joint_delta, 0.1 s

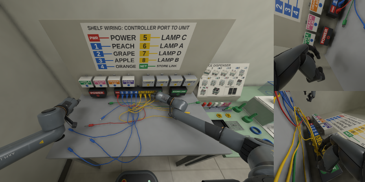R joints 23 54 -54 89 24 19 -4, 641 -158 57, 74 30 -60, 15 80 59, 1, tips 17 32 108, 25 55 109, 6 46 63, -14 43 56. L joints -24 84 -12 131 -3 -52 52, 483 404 134, 29 52 -81, -95 24 -19, 16, tips 17 -24 108, 26 -69 109, 6 -44 75, -13 -40 67. Torso joints 703. Base. Camera 131 -2 621, 72 -2 -70, -3 -100 0

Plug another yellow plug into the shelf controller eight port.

R510496494488501504504499t502511496i499489493m500500500r500500500 L505500496499501499499499t500500500i500500500m500500500r500500499 B500500500
